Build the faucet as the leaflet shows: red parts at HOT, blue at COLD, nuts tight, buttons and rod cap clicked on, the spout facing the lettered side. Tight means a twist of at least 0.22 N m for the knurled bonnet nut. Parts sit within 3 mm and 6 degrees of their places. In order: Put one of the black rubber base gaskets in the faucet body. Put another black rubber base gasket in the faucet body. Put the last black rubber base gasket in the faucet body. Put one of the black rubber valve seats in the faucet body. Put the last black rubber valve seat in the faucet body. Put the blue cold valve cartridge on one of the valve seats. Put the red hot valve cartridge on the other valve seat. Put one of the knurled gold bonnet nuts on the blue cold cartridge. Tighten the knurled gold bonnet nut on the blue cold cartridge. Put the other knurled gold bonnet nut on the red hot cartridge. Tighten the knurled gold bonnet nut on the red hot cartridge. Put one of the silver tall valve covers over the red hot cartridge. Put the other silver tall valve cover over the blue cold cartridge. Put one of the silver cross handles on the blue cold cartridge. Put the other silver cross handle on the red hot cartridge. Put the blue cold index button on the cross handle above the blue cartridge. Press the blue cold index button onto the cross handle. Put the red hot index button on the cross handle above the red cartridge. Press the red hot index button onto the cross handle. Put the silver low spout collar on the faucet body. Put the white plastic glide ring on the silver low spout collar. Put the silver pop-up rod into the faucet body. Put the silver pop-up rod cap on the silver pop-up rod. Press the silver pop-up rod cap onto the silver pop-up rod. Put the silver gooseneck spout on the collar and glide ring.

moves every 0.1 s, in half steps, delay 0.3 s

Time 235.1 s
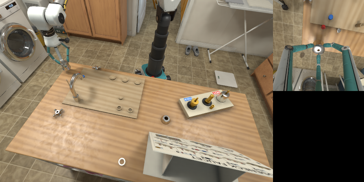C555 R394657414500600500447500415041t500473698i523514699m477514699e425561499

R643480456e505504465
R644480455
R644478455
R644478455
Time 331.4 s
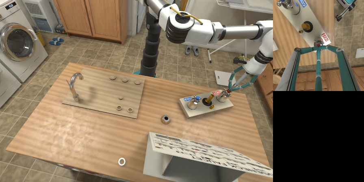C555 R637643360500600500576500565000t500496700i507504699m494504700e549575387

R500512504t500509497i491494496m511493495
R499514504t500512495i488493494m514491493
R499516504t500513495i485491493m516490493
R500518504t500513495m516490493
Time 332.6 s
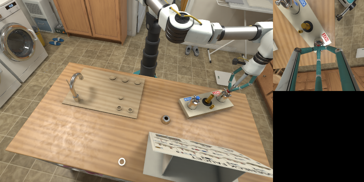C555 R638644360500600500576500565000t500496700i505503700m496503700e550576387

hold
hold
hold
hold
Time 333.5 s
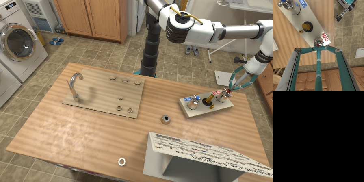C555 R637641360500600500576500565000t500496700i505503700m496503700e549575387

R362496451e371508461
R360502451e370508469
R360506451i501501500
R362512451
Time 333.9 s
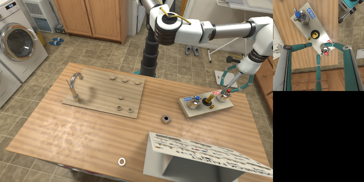C555 R621637354500600499576500565058t500464700i530518699m470517700e536574381

R364518452
R364526452
R365534450
R367540451
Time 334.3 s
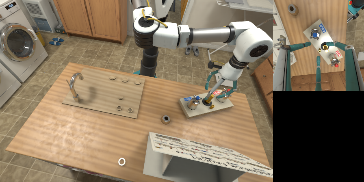C555 R599639345500600500576500565064t500461699i533519699m467519700e514575376

R368546454e399508513
R370548454e402504516
R372552455
R387562461
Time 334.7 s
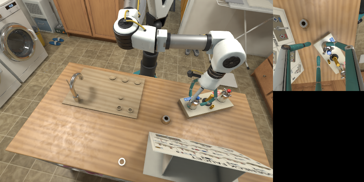C555 R577644337500600500576500565064t500461699i533519699m466519700e496577377

R406572466
R440574479
R466566489
R488544498
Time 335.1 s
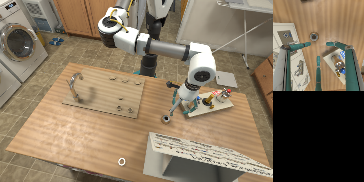C555 R557654330500600500576500565064t500461699i533519699m466519700e481578379

hold
R500506504
hold
hold
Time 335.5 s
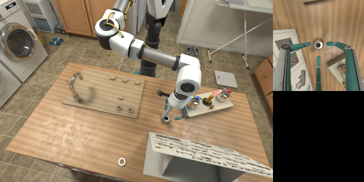C555 R551664327500600500576500565064t500461699i533519699m466519700e477582381

hold
R496518505
R492540505
R492552505
R495546502
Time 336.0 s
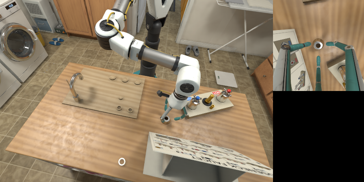C555 R551665327500600500576500565064t500461699i533519699m466519700e477582382

R499530502
hold
R501502503
hold
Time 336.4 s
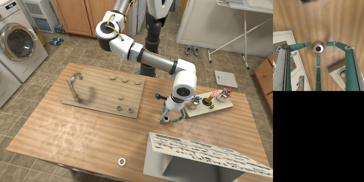C555 R550672328500600500576500565064t500461699i533519699m466519700e477585382

hold
Rt500505500i496498500m505497500
hold
Rt500505500i496498500
Rt500505500i496497500m505497500
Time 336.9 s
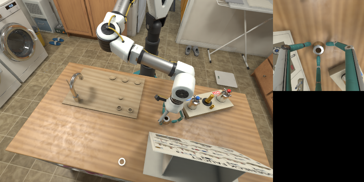C555 R550674328500600500576500565064t500461699i533519699m466519700e477586383

Rt500505500i496497500m505497500
Rt500505500i496497500m505497500
Rt500505500i496498500m505497500
Rt500501500i496498500m501500500
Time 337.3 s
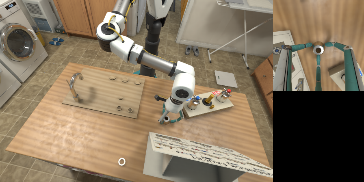C555 R550674328500600500576500565053t500467699i529517699m472516700e477586383

Rt500503499i497498499m504498498
R500496504t500508498i491494498m511494497
R501494503t500514496i485491495m518490494
R501492503t500514496i482490494m519489494
R501488503m517489494
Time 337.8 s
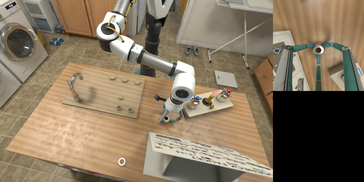C555 R550674328500600500576500565045t500471699i525514699m475514700e477586383

R501480503
R501468503
R501456503
R500456504
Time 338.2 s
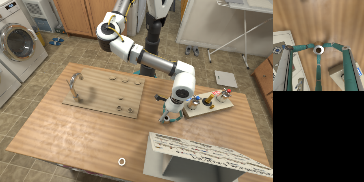C555 R550673328500600500576500565042t500473699i524514699m477514699e477586383

R500468504
hold
hold
hold
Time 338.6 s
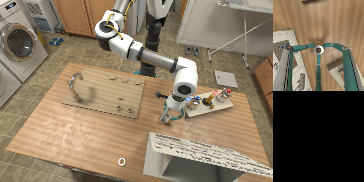C555 R550667328500600500576500565042t500473699i524514699m477514699e476584382

hold
hold
hold
R502496501
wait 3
R509472504e504486495
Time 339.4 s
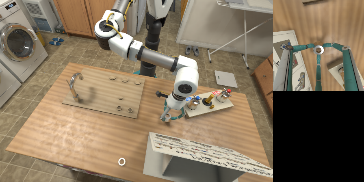C555 R550666328500600500576500565042t500473699i524514699m477514699e476583382

R525450507
R560432510
R594432517
R621432519
R633434521
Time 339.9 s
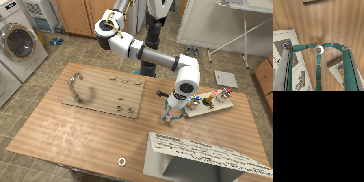C555 R551663327500600500576500565042t500473699i524514699m477514699e477582381

R635432522
R634432524
R635436528e614476492
R635440535499500497500e613474496
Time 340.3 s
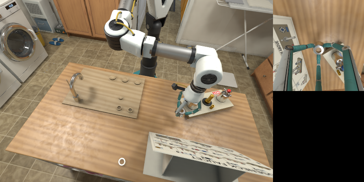C555 R568653330500600500576500565042t500473699i524514699m477514699e489580378

R629454554e600480502
R621470574e590490507
R607488595
R592502602m517488495
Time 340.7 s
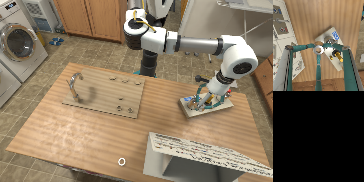C555 R589643333500600500576500565042t500473699i524514699m477514699e508576376

R566516585
R541526561
R520524531
R509516516
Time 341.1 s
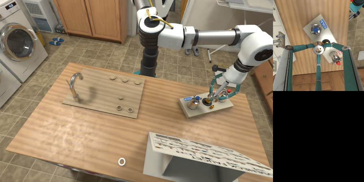C555 R608640346501600500576500565042t500473699i524514699m477514699e521576377

R503506508
hold
hold
R501498503
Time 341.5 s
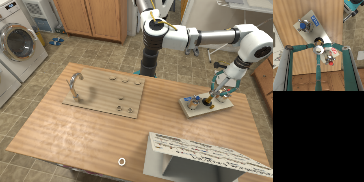C555 R613644353501600500576500565042t500473699i524514699m476513699e524578378

hold
R501500503
hold
hold
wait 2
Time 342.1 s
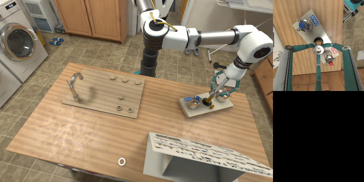C555 R613645353501600500576499565042t500473699i524514699m476513699e524579379

R500510506499500497500
R499524508498500495500
R499534508
R499534504
R501522503
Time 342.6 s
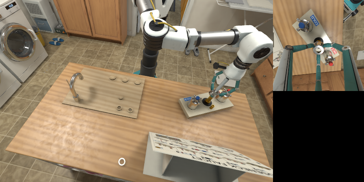C555 R614645353501600500576499565042t500473699i524514699m476513699e524579379

R499512502
R501502503
hold
hold
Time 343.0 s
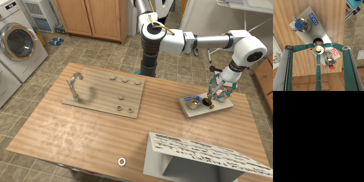C555 R613651354503600499576498565042t500473699i524514699m476513699e522582379

R501498503
Rt500512497m518490494
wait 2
R499502502
R499506502
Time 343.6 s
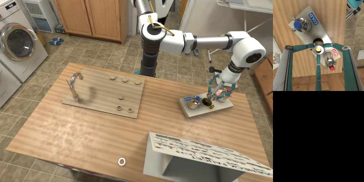C555 R613652354503600499576498565042t500473699i524514699m476513699e522583379

R499514502
R501522503
R501536503
R500550504
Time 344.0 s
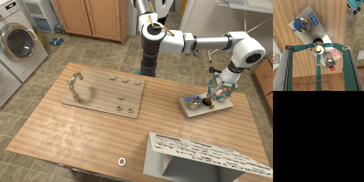C555 R613652354503600499576498565042t500473699i524514699m477514699e522583379

R500556504
R500550504
R501534503
hold
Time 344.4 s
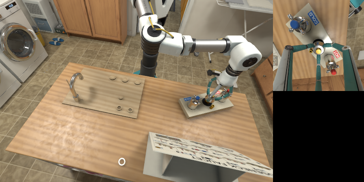C555 R613657353503600499576498565042t500473699i524514699m477514699e523585380

hold
hold
R500496504t500509498i487492496m513491496
R501494503t500503499i496497499m504497499
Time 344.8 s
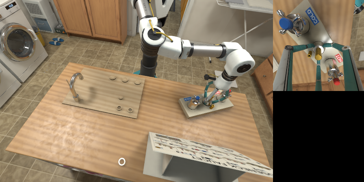C555 R613665353503600499576498565042t500473699i524514699m477514699e523589381

R501492503t500499500i501500500m500501500
R499490502t500499500i501501500m499501500
R499490502t500498500i501501500m498501500
R499488504t500498500i502502500m498501500
R500472504t500495500i504503500m495503500e500484494
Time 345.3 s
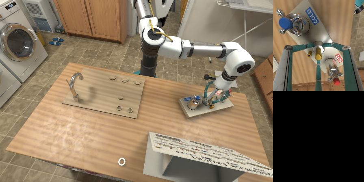C555 R614664353503600499576498565044t500472699i525514699m476514699e523589381

R500450504e499476491
R501426503i503501500e501462487
R501412503t500498501
R501414503m499500500
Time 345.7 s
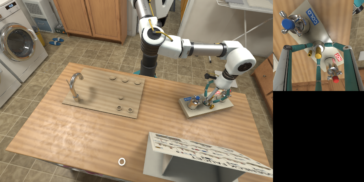C555 R613662353503600499576498565052t500468699i528516699m472516699e523588381

R499430504
R499456504
hold
R501490503
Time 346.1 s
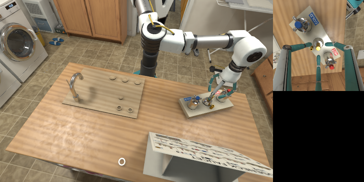C555 R614649353503600499576498565056t500465700i530517699m470517699e522582379

hold
hold
hold
Rt500497501i503502502m497502501
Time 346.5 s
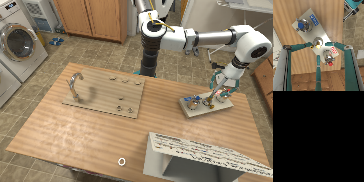C555 R613645354503600499576498565057t500465700i530517699m470517699e522580378

Rt500482503i516510504m484509503
Rt500463503i534520504m466520504
Rt500449500i545526500m455526500
Rt500462497i537521496m463522496
Rt500476496
hold
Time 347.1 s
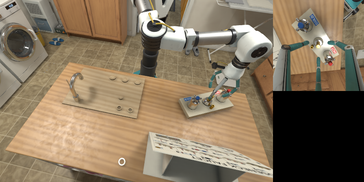C555 R613645354503600499576498565095t500446703i546527703m454527703e522579378

Rt500496499
hold
R501488503499500502500t500506500i495497500m505497500
R501472503501500503500t500511500i490495500m510494500
